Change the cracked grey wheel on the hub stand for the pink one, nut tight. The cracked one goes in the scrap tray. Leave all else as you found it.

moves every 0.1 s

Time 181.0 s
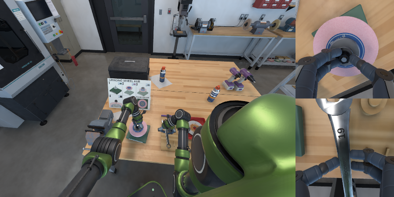C548 R535702343498600500600502502016t500484629i512516631m488516631e541660258 L480700357496600503572505431016t500518645i512485646m488484646e457622284

L500499499501440500500t500489496i500508498m500508498
L501499499501436499500t500479491i500517494m500517494
L501499499501454499500t500476488i500518492m500518492
L500499499500481499500i500518492
L500500499500516499500
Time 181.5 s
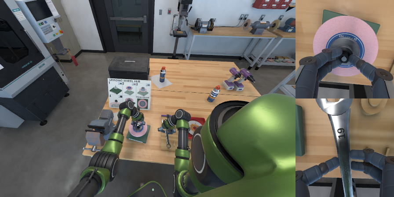C548 R535702343498600500600502502016t500484629i512516631m488516631e542660259 L481699357495600500599505487012t500516644i512487646m488487646e455636273

L500500499500544500500
Rt500504498i500494496m500495497 L499500498500561499500
L499499498500565499500
L499499498500548499500
L500499498499527499500
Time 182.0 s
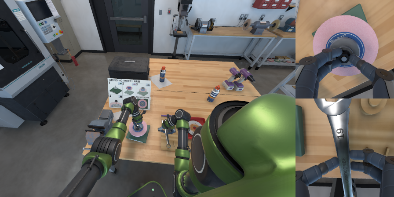C548 R535702343498600500600502502016t500483629i512515630m488516630e541660259 L480700357496600504566505425013t500517645i512487646m488487646e457622285

hold
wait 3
Lt500482492i500513494m500512495
Lt500493497i500503498m500502498
Rt500506498i500496499m500496499 Lt500502501i500495501m500494501
Lt500504501i500494501m500493501
